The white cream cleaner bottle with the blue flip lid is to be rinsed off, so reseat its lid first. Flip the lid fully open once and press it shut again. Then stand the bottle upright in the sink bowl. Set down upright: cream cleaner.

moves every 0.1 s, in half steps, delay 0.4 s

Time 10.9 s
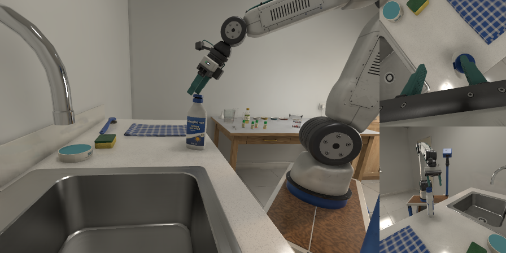C514 R505512420450584520537500593066

hold
hold
R500506500
R500492502
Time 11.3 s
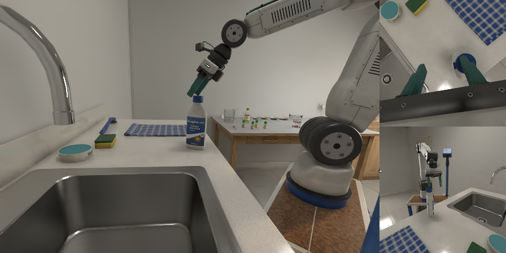C514 R505513420449583522537498593066

R505480512
R509478524
R514490537
R518508543
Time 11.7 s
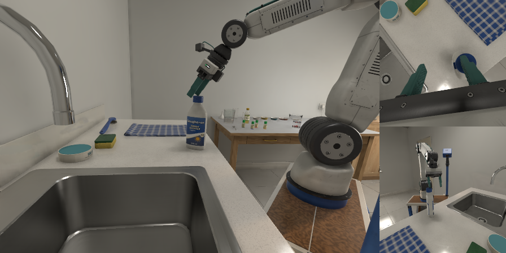C514 R505513420450584521537498593066

R518534531
R511554515
R506566506
R502570502
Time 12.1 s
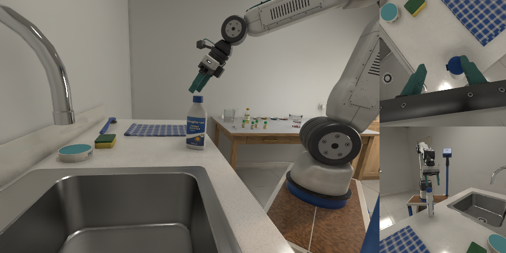C514 R508510427450584520537500593066

R500566500
R500554500
R500538500
R502524500
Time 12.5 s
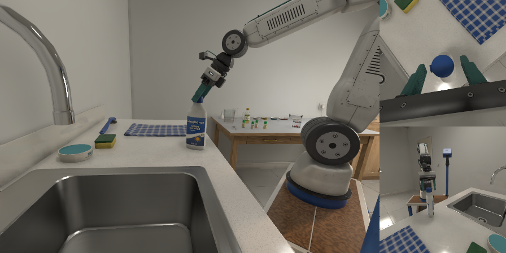C514 R510521430450584520537500593066

R500512500
R500502500
hold
R500498500500500500493
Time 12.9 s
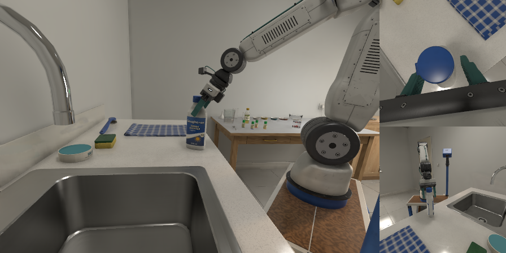C514 R510533430450584520537500593066

R500500500
hold
hold
R500500500500500500493
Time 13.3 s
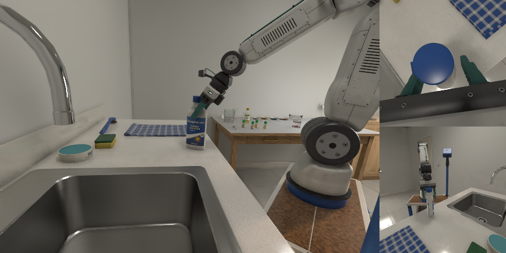C514 R510534430450584520537500593066

hold
R500500500500500500493
hold
R500500500500500500493
hold
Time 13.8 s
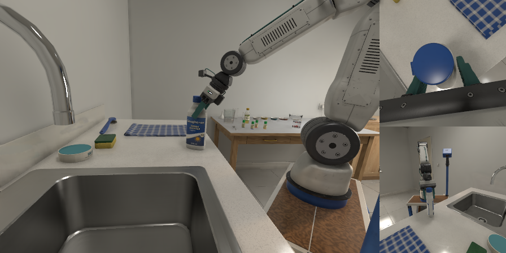C514 R510534430450584520537500593052

hold
hold
R498480496
R493462488500498500500
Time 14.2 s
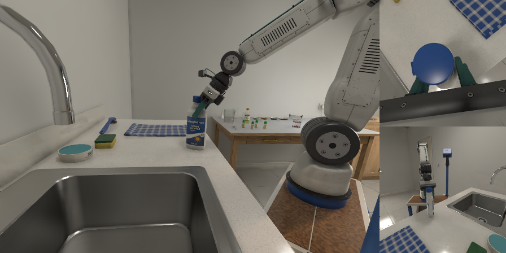C514 R510534430450584520537500593045

R480452465500494500500
R465452438500492502500
R453464416500488502500
R449482407500484502500
R445494405500482502500
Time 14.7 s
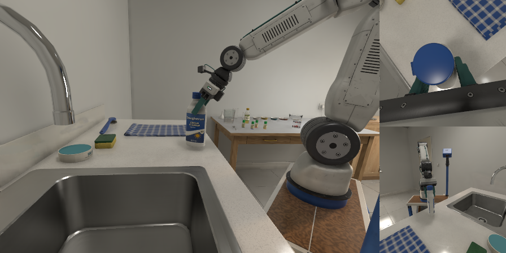C514 R509530428450585519536500593045

R445496403500482502500
R447496403500480500500
R447496403500478500500
R445496403500478502500
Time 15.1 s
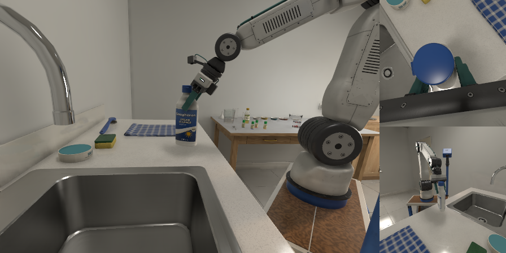C514 R496524407448584513525500597045

R445496403500478502500
R447494403500478500500
R447496403498478500500
R447504403498478502500
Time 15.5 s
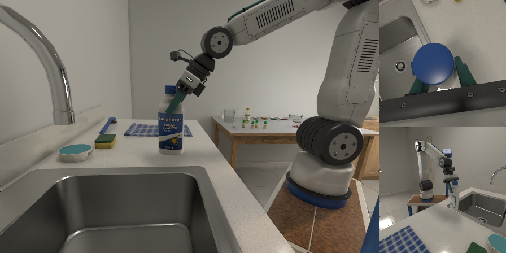C514 R486524388447585506511500599045

R447516407500480502500
R453536414500480502500
R460560428500482502500
R471580445500484500500
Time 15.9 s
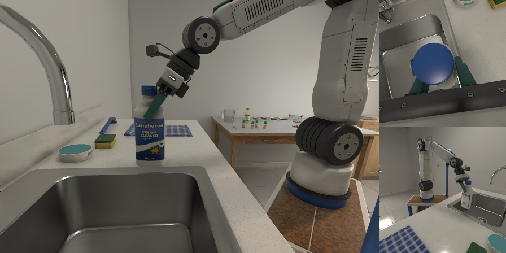C514 R472525364447585496493500600045

R480592463500484500500
R489600481500488500500
R496602492500492500500
R500598498
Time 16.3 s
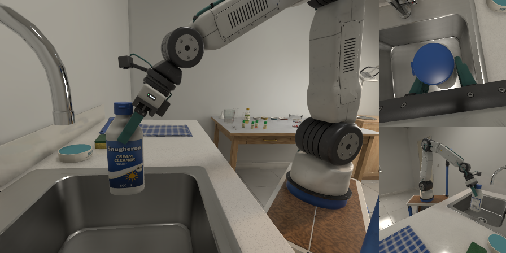C514 R463538348447584489480500598045

R502588502
R502568502
R502548502
R502532502
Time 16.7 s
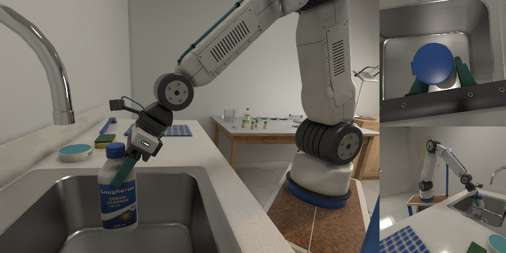C514 R461558345448584485473500596045

R502524502
R502516502
R502512502
hold
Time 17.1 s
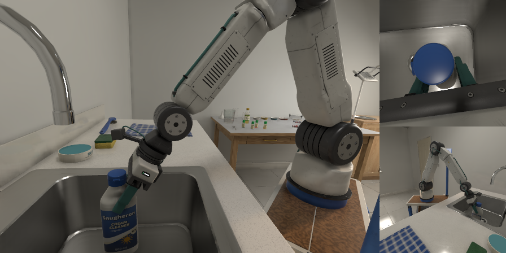C514 R461574345448584486473500596045

hold
hold
R500502500500500500540
hold
